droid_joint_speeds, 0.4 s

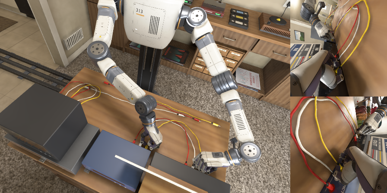R joints 71 -10 -90 53 54 -49 -27, 629 186 827, 51 -24 -83, 7 97 -23, 2, tips 18 34 106, 19 57 107, 6 45 62, -10 43 56, -22 42 51. L joints 51 42 -29 34 104 -81 -132, 651 436 827, 52 -16 -84, 9 99 -14, 2, tips 18 -34 107, 19 -56 108, 6 -45 63, -10 -43 56, -22 -42 51. Torso joints 681. Camera 916 187 1572, -60 -10 -79, -30 95 10

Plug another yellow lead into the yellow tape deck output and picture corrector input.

[0.00, -0.01, 0.01, -0.04, 0.02, 0.01, -0.03, 1.00, 0.000, 0.000, 0.000, 0.000, 0.000, 0.000, 0.000, 0.000, 0.000, 0.000, 0.000, 0.000, 0.000, 0.000, 0.000, 0.00, 0.00, 0.00, 0.00, 0.00, 0.00, 0.00, 1.00, 0.000, 0.000, 0.000, 0.000, 0.000, 0.000, 0.000, 0.000, 0.000, 0.000, 0.000, 0.000, 0.000, 0.000, 0.000, 0.000]
